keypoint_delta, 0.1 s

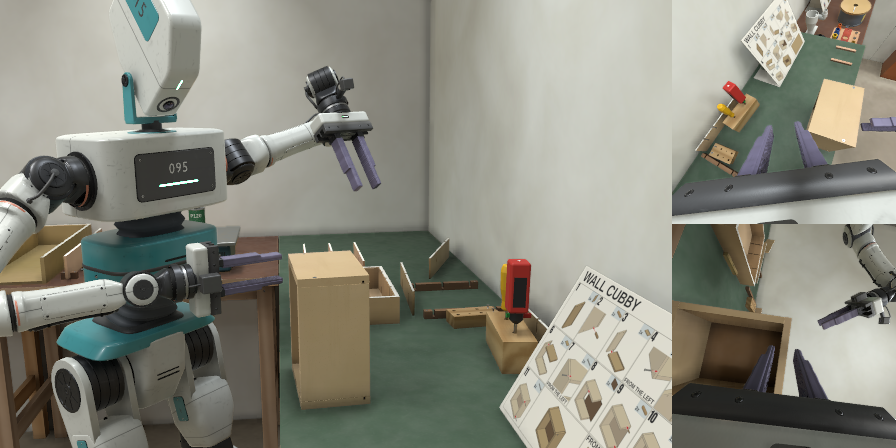R -125 335 1253, 88 0 48, 0 -100 0, 36. L 59 194 1412, 34 82 -46, -80 0 -60, 40. Base. Camera 577, 0 20 98, 100 2 0

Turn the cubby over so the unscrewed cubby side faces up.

R500500499501500500501500499 L500500500 B500500500
